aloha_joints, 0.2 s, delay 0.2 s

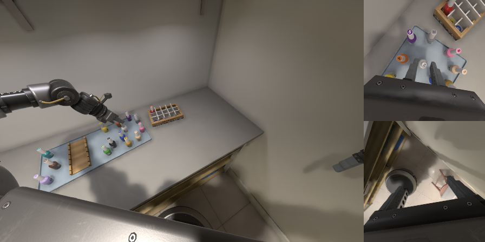R joints -15 116 12 120 -73 19 129, 364 -518 229, 0 0 -100, 0 -100 0, 110. L joints 100 71 -114 106 -49 -5 -82, 533 451 104, 40 -18 -90, -41 -91 0, 30. Torso joints 725. Base. Head 10 48. Camera 128 14 620, 66 12 -74, 17 -98 0
[1.739, 1.237, -1.993, 1.849, -0.856, -0.095, -1.427, 0.28, -0.268, 2.019, 0.204, 2.096, -1.270, 0.325, 2.253, 1.00, 0.725, 0.000, 0.000, 0.000, 0.175, 0.833]

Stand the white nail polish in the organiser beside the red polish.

[1.698, 1.227, -1.999, 1.835, -0.814, -0.110, -1.439, 0.28, -0.269, 2.020, 0.204, 2.096, -1.269, 0.325, 2.254, 1.00, 0.725, 0.000, 0.000, 0.000, 0.174, 0.833]
